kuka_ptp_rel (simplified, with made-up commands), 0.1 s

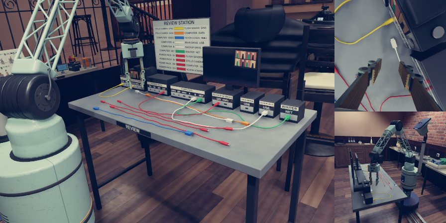R joints -24 37 102 1 41 -30, 738 314 74, 0 1 -100, 80 -60 0, 56. Torso joints 17. Base. Camera -251 -874 466, 67 65 -36, 67 -74 -8

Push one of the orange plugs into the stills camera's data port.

PTP_REL {A1 1.05, A2 -0.35, A3 0.75, A4 0.15, A5 -0.42, A6 -8.54}
